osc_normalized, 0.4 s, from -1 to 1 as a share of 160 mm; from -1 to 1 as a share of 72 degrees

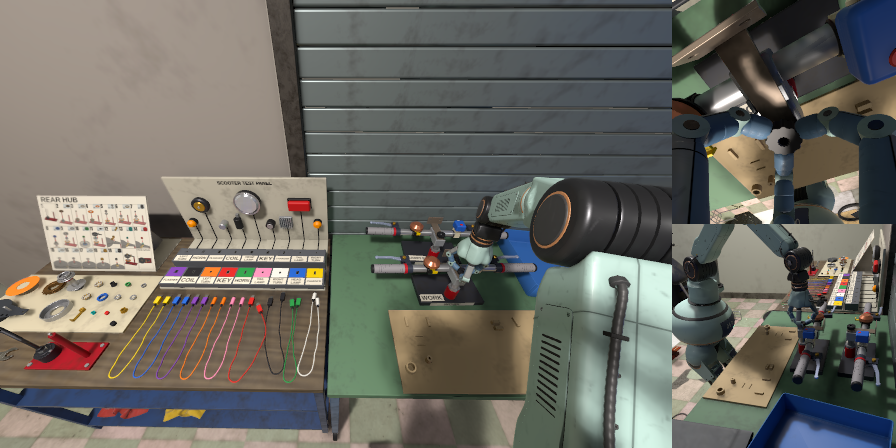R 506 -219 143, -1 0 -100, -85 -53 1, 23, tips 0 -20 131, 17 10 131, -17 10 131. Base. Camera 58 207 740, 77 -2 -64, -3 -100 0

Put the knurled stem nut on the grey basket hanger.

[0.000, 0.002, 0.000, 0.000, 0.000, -0.551, 0.88, 0.000, 0.000, 0.000, 0.000, 0.000, 0.000, 0.000, 0.000, 0.000, 0.000, 0.000, 0.000]
